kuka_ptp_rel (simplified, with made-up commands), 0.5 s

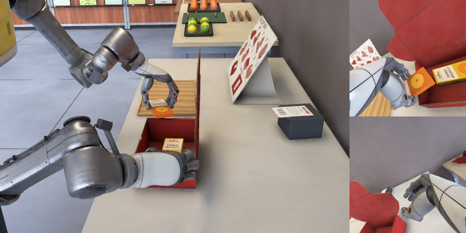R joints 7 12 17 113 63 -69 34, 607 -266 181, 19 91 -37, 98 -21 -1, 26, tips 15 30 134, 25 71 135, 6 72 135, -11 73 131. L joints 23 22 -46 122 -4 -108 69, 534 131 129, 0 1 -100, -95 -31 0, 54, tips 13 -18 134, 25 -87 135, 7 -88 136, -11 -86 131. Torso joints 809. Base. Camera 653 -1010 627, -6 90 -43, 100 5 -3

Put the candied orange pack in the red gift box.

R: GRIP(26.0)
L: PTP_REL {A1 8.67, A2 -6.73, A3 -5.49, A4 -10.93, A5 4.73, A6 8.30, A7 -5.11}
L: GRIP(38.8)
